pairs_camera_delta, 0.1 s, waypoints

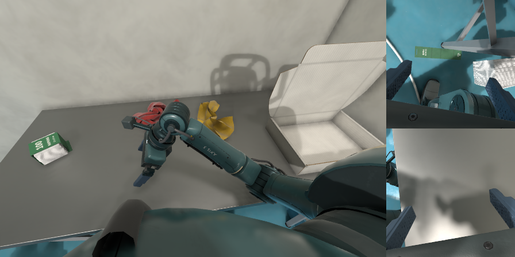R -158 107 472, -56 62 54, -13 -71 69, 110. L -327 524 562, 7 37 93, 82 -55 15, 110. Base. Camera 1315, 0 -69 -72

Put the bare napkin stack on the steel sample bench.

R: position x=+0 y=+0 z=+0 | L: position x=+7 y=-1 z=+9 rotation rx=-1.3 ry=-1.7 rz=-2.3 | base forward=+1 left=+0 turn_left=+0.0
